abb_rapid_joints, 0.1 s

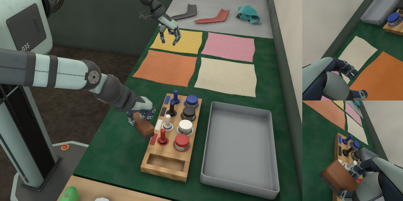R joints 118 33 46 104 23 -4 -69, 527 -96 113, 0 -1 -100, 63 78 0, 32, tips 13 17 105, 20 61 106, 5 61 105, -8 36 46. L joints 151 40 -2 112 14 4 -36, 511 356 146, -1 0 -100, -100 -1 1, 34, tips 13 -16 105, 20 -63 105, 5 -62 105, -8 -34 55. Torso joints 737. Base. Camera 717 -619 681, -21 72 -66, 96 28 -1
T_ROB_R: MoveAbsJ [117.9,33.2,46.0,103.6,22.5,-4.0,-68.5], vmax, fine, tool0;
T_ROB_R: g_MoveTo 31.7;
T_ROB_R: Set_thumb [12.7,16.8,104.5];
T_ROB_R: Set_index [20.0,60.9,105.5];
T_ROB_R: Set_middle [5.1,61.4,104.9];
T_ROB_R: Set_ring [-8.4,35.7,46.5];
T_ROB_L: MoveAbsJ [150.6,39.9,-1.5,112.2,13.8,3.8,-36.5], vmax, fine, tool0;
T_ROB_L: g_MoveTo 33.5;
T_ROB_L: Set_thumb [12.7,-16.3,104.6];
T_ROB_L: Set_index [19.9,-62.8,105.2];
T_ROB_L: Set_middle [4.9,-62.1,105.0];
T_ROB_L: Set_ring [-8.2,-33.9,55.5];
Set_torso [737.1];
Set_base [0.0,0.0,0.0];

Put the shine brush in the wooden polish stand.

T_ROB_R: MoveAbsJ [117.0,33.8,43.9,95.6,19.4,-15.7,-79.3], vmax, fine, tool0;
T_ROB_R: g_MoveTo 17.3;
T_ROB_R: Set_thumb [14.7,37.5,99.4];
T_ROB_R: Set_index [18.7,49.6,102.5];
T_ROB_R: Set_middle [4.9,52.0,102.0];
T_ROB_R: Set_ring [-8.4,35.7,46.4];
T_ROB_L: MoveAbsJ [150.6,39.8,-1.5,112.2,13.8,3.8,-36.5], vmax, fine, tool0;
T_ROB_L: g_MoveTo 33.6;
T_ROB_L: Set_thumb [12.0,-15.7,104.6];
T_ROB_L: Set_index [19.9,-62.0,105.0];
T_ROB_L: Set_middle [4.8,-62.1,105.0];
T_ROB_L: Set_ring [-8.2,-33.9,55.6];
Set_base [-0.1,-0.1,0.0];
